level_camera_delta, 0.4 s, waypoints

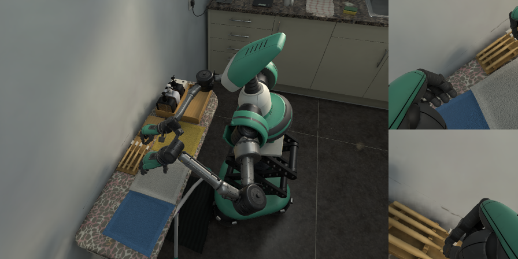R -314 1048 807, -37 93 -7, -90 -34 28, 0, tips 15 40 124, 17 51 125, 7 44 71, -10 40 63, -21 39 57. L -198 887 544, -1 100 0, 95 1 -30, 59, tips 15 -10 124, 21 -84 125, 4 -84 125, -12 -84 122, -28 -86 109. Base. Camera 1903, -4 76 65, 100 5 0

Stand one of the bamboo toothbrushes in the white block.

R500558522500500500513t500488500i498516500m500500504r500500502l500500503 L500500500500500500501t500499500i500501500m500500500r500500500l500500500 B500500500
